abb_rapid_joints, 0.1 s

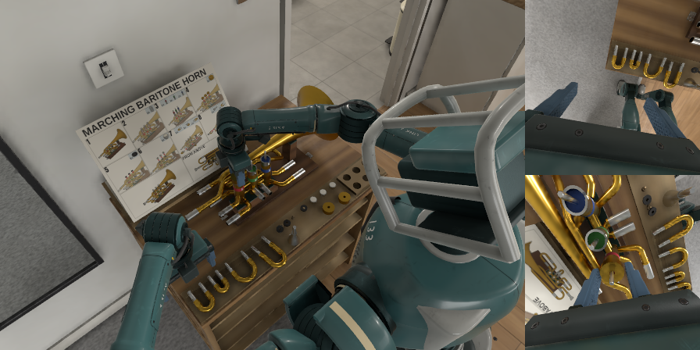R joints 84 -5 -83 50 -99 92 -24, 546 53 173, 0 0 -100, -98 21 0, 41. L joints 130 77 -123 125 -80 90 -135, 349 329 247, 1 0 -100, 0 -100 0, 110. Torso joints 355. Base. Camera -20 396 1037, 48 -37 -80, -64 -77 -3
T_ROB_R: MoveAbsJ [84.5,-5.5,-83.4,49.5,-98.9,91.8,-23.5], vmax, fine, tool0;
T_ROB_R: g_MoveTo 40.7;
T_ROB_L: MoveAbsJ [130.3,77.3,-123.1,124.8,-79.7,90.1,-135.0], vmax, fine, tool0;
T_ROB_L: g_MoveTo 110.0;
Set_torso [355.1];
Set_base [0.0,0.0,0.0];

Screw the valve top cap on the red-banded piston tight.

T_ROB_R: MoveAbsJ [85.0,-5.3,-84.6,49.6,-97.8,91.2,-53.4], vmax, fine, tool0;
Set_base [-0.1,0.1,0.0];
